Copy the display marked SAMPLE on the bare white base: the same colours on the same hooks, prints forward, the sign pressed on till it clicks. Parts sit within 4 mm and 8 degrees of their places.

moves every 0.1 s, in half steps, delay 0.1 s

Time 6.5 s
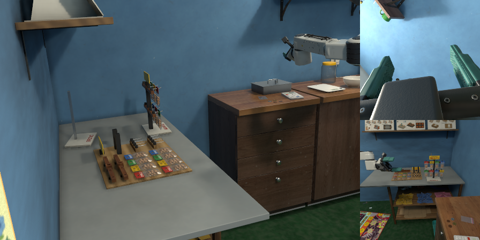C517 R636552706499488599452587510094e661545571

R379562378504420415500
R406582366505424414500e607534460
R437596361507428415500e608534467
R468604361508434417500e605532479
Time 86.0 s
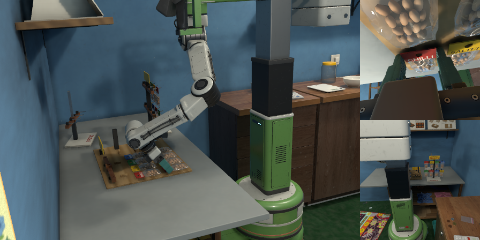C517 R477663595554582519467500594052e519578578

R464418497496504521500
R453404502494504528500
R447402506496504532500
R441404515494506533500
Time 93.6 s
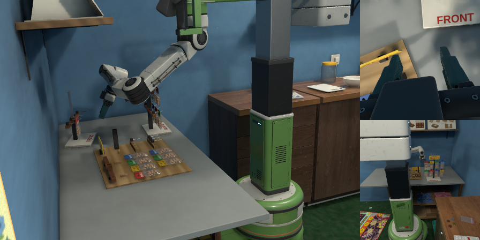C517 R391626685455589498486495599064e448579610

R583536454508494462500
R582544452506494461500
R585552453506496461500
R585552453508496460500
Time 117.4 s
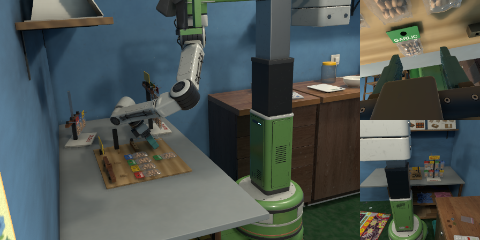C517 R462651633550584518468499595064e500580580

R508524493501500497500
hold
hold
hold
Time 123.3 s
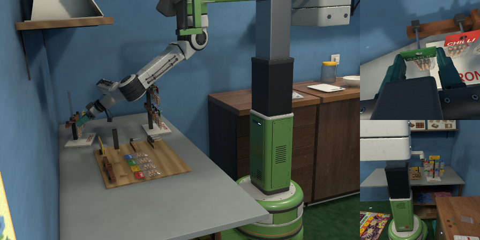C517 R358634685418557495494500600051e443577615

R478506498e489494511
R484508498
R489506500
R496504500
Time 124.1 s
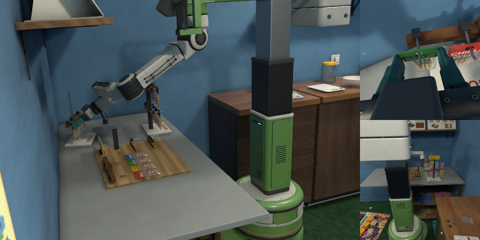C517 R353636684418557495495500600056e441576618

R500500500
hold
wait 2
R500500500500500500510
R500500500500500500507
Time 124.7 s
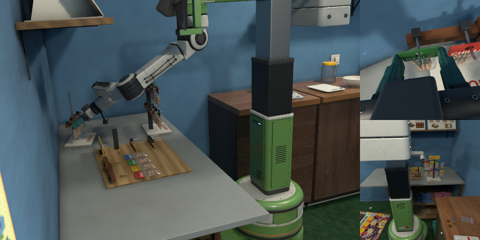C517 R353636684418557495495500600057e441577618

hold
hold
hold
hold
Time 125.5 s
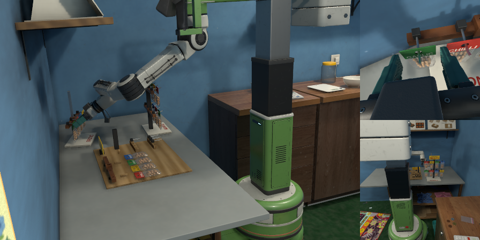C517 R356634685418557496495500600064e442577617

R566472497501502491500e513484467
R584480494500506483500e518482458
R599484488500508478500e524484454
R605486482501506476500e528484452
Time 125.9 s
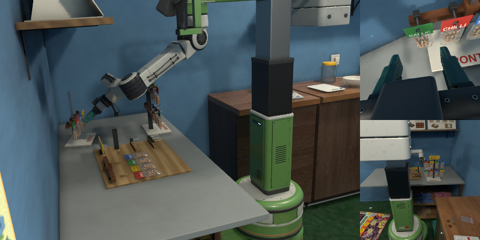C517 R372629684423564498498500600064e445574609

R599486467500500478500e534484450
R590488446500492483500e542488449
R583500439500484489500e547502455
R579524444498476494500e546522471
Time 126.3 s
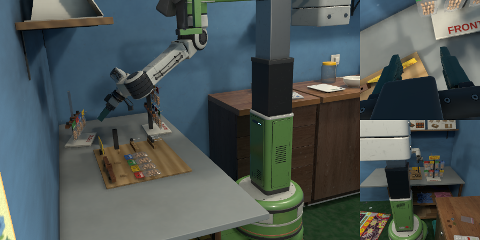C517 R392626675432573497495500600064e452571599

R575548466497474499500e542546496
R569568494499476503500e532562520
R561580512500478504500e522568534
R552580516500480504500e520566539
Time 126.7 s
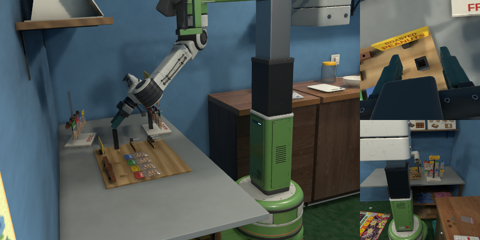C517 R408637670434573485479501598064e461579596

R532568511500486504500e517550532
R507550501499492503500e510528520
R493530499e504510509
hold
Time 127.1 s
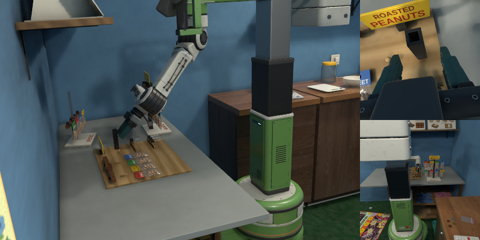C517 R412650671433571478470500595064e465590603

R500502500
hold
hold
R491508495500498500478
R482520492499496498500
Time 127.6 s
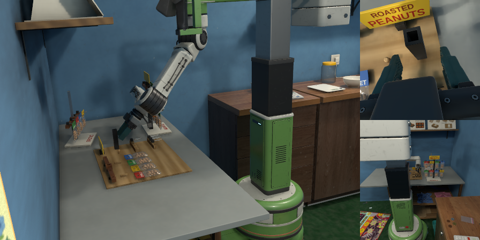C517 R412651671433571479470500595064e465590603

R477526492
R477524492500498500500
R480520493
R484518493
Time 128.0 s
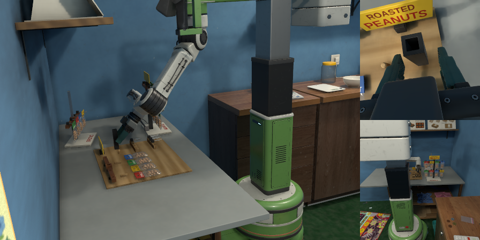C517 R408656670434572477468501595052e465591604

R490510497
hold
hold
hold
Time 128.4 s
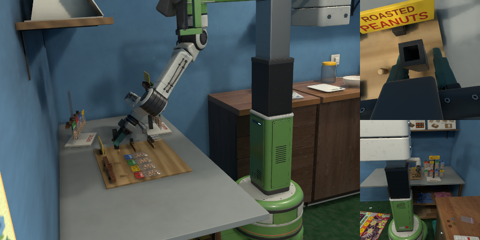C517 R405658669434572477468501595042e465592605

R500500500502500499472
hold
hold
hold
hold
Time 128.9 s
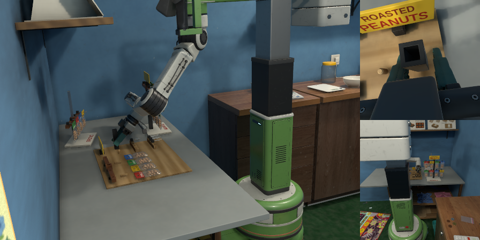C517 R405658669434572477468500595037e465592605

hold
hold
hold
R500486500
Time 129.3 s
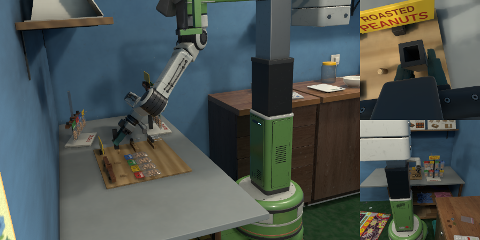C517 R405658669434572477468500595025e465592605

R500466500e489486494
R493444505498500501500e483480494
R479428513498502505500e477480501
R466414522499502509500e468478506
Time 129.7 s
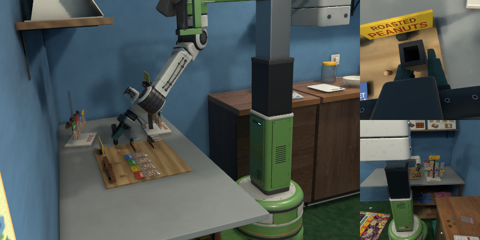C517 R404650670434572477468500595025e463589604

R456404529498504512500e460476512
R448400532498504512500e454472519
R447400534498504512500e451470524
R444402538499504509500e448468527
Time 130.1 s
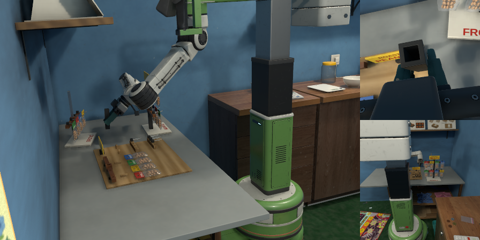C517 R394630676428566478470499595025e455584606

R444406542499504507500e446466532
R441410545500504504500e445462539
R440414548e444460544
R438418549500504500500e446456548
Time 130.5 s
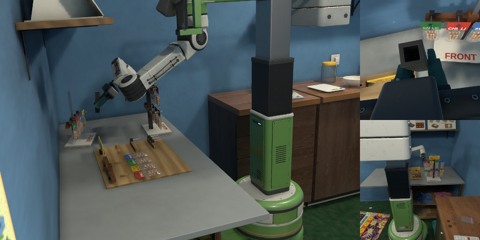C517 R382610685425563480473498596025e444576613

R435422554499504498500e446454554
R433426557500502496500e447452562
R431430560501502493500e451452567
R429436559501506491500e457450565
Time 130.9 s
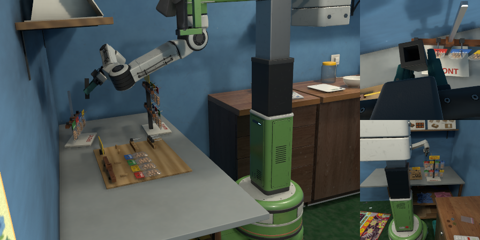C517 R368594697427565481474499597025e432567625

R422444557501510491500e464452562
R413456552501518491500e473458552
R408472544500526494500e481464538
R421492530500526496500
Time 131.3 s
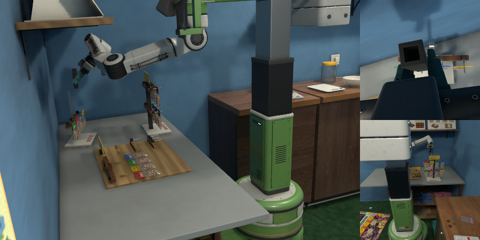C517 R350583709430571488484501599025e424556639

R450510516500518500500
R476518505500510500500
hold
hold
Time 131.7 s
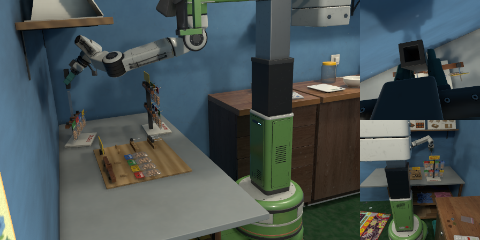C517 R341585712431572496495501600025e423554643

hold
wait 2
R499506498
R497512499
R497514499502500499500
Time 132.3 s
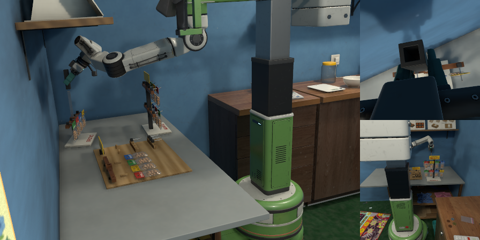C517 R341585712431572496495501600025e423555643

R499512498
R499512498
R500512500
hold
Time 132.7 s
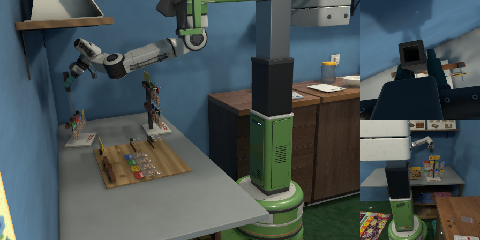C517 R340588711431572497495500600025e423557642

R502502499
hold
hold
R500518500
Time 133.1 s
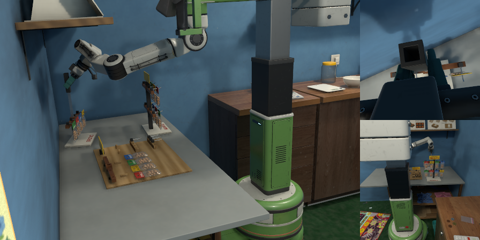C517 R341589712431572497495500600025e424557642

R500538500
R500558500e509526501
R500570500e511528500
R500576500
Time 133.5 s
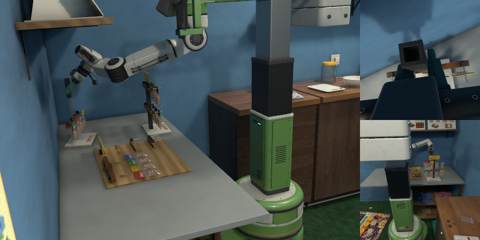C517 R340599712431572497495500600025e425561643

R500578500
R500576500
R499570498
R499556498e509520505
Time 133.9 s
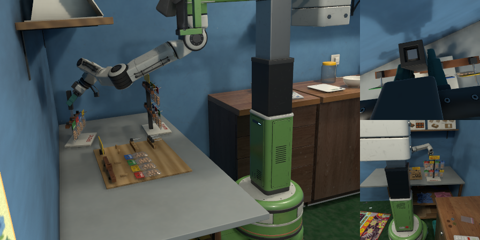C517 R340615712431572497495500600025e428569644

R500540500
R500528500500500500500
R500522500
R500512500
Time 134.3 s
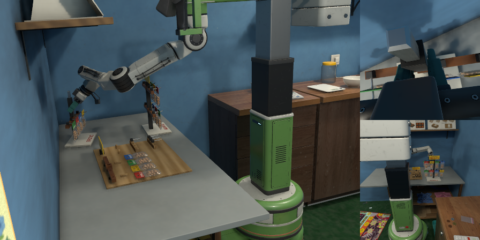C517 R340624711431572497496500600025e429573645

hold
hold
R499504498500500500517
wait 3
R500502500
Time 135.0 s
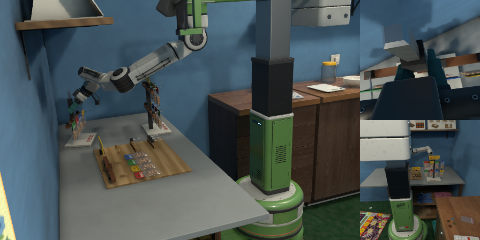C517 R340624711431572497496500600028e429573646

hold
hold
hold
R509490501
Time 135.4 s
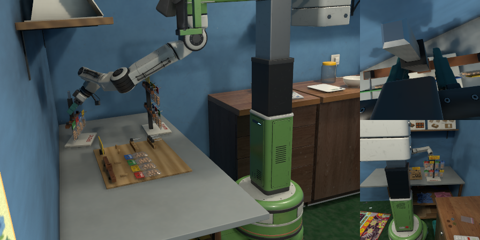C517 R340625711431572497496500600042e429573646

R522476502
R541468501501498502500
R557466503500494506500e507504474
R576472502501490508500e513512473
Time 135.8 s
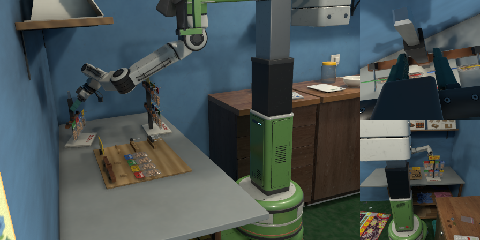C517 R347620711430571496495500600042e430574643

R593480495501486513500e519524473
R599494477500484511500e529532465
R592506456500486506500e535534453
R577518434501490502500e543530435
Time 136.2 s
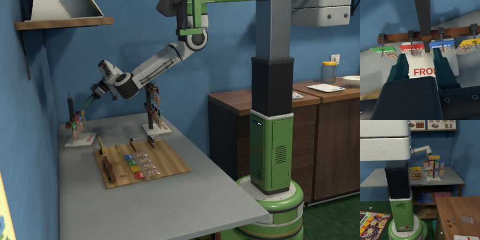C517 R366617709425566490486498599042e434578636

R558532419500496496500e548524422
R541540408501500491500e553516416
R530544404499502487500e556510415
R525542402499502487500e560504418
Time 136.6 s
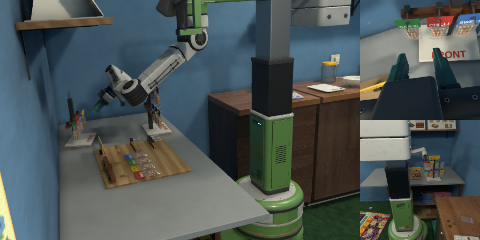C517 R377624691428568489484498599042e444583620

R525540402499502487500e561498421
R528540403500502489500e564494424
R532538403500500489500e566490428
R536534401500500489500e567488432
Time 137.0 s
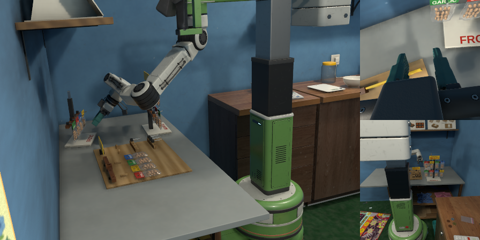C517 R383632670433574490485500599042e458583603

R538530401501498491500e569484436
R541528404501496491500e573484440
R544526405501496493500e573480447
R546524406501494493500e577478450
